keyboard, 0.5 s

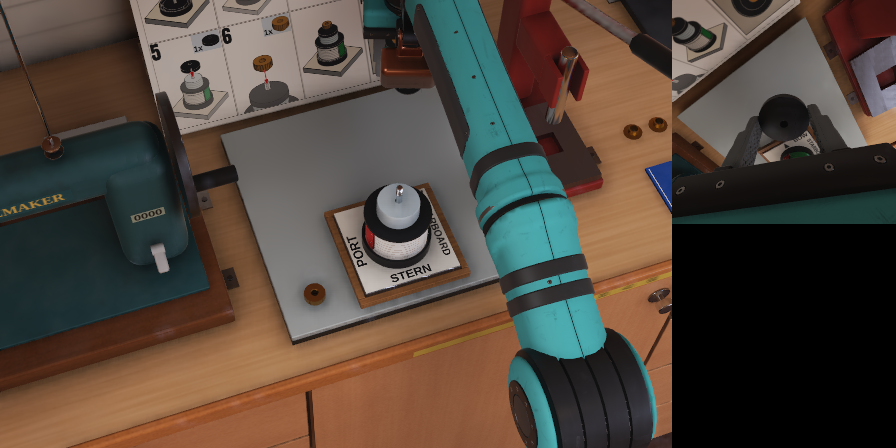R 81 1062 936, 1 100 0, 100 -1 -3, 56. Camera 1222, -1 84 55, 100 1 0

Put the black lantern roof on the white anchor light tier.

> a8 r22 s121 x9
